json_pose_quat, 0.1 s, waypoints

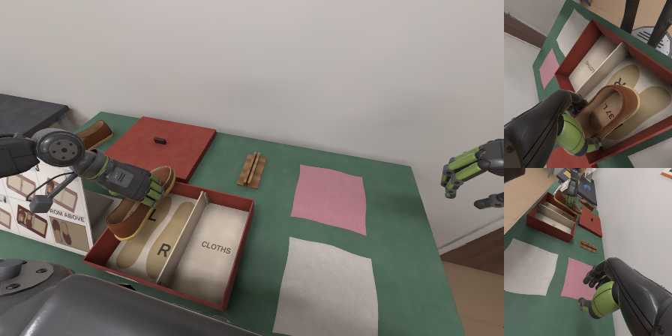R 387 -301 310, -1 0 -100, 34 94 0, 28, tips 15 25 124, 21 68 125, 4 69 125, -13 69 121, -28 70 109. L 301 395 145, 23 29 -93, -6 96 28, 56, tips 16 -11 125, 21 -82 125, 4 -83 125, -12 -85 122, -28 -78 109. Base. Head 15 49. Camera 96 21 619, 63 17 -76, 26 -96 0
{"right": {"position": [0.387, -0.301, 0.310], "rotation": [0.003, -0.174, -0.985, 0.000], "gripper": 0.028, "thumb": [0.015, 0.025, 0.124], "index": [0.021, 0.068, 0.125], "middle": [0.004, 0.069, 0.125], "ring": [-0.013, 0.069, 0.121], "little": [-0.028, 0.070, 0.109]}, "left": {"position": [0.301, 0.395, 0.145], "rotation": [0.121, -0.012, 0.982, 0.144], "gripper": 0.056, "thumb": [0.016, -0.011, 0.125], "index": [0.021, -0.082, 0.125], "middle": [0.004, -0.083, 0.125], "ring": [-0.012, -0.085, 0.122], "little": [-0.028, -0.078, 0.109]}, "base": [0.000, 0.000, 0.000], "head": [0.266, 0.864]}

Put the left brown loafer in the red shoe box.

{"right": {"gripper": 0.029, "thumb": [0.015, 0.026, 0.124], "little": [-0.028, 0.071, 0.109]}, "left": {"position": [0.251, 0.416, 0.145], "rotation": [0.118, -0.020, 0.982, 0.146], "gripper": 0.041, "thumb": [0.017, -0.058, 0.110], "index": [0.021, -0.055, 0.119], "middle": [0.004, -0.067, 0.121], "ring": [-0.012, -0.078, 0.121]}}
